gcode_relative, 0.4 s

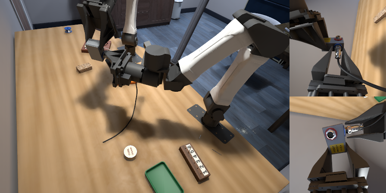R 369 -43 259, 71 52 -47, -59 81 1, 44. L 338 -16 222, 59 -81 -1, -9 -5 -99, 30. Camera 558 449 542, -47 -53 -70, -80 59 8

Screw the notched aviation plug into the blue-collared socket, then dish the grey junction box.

T1 G91 G1 X0.0 Y0.0 Z0.0 A0.0 B0.0 C0.0 S34.4
T2 G91 G1 X0.3 Y1.7 Z-0.8 A0.2 B0.2 C0.2 S30.0
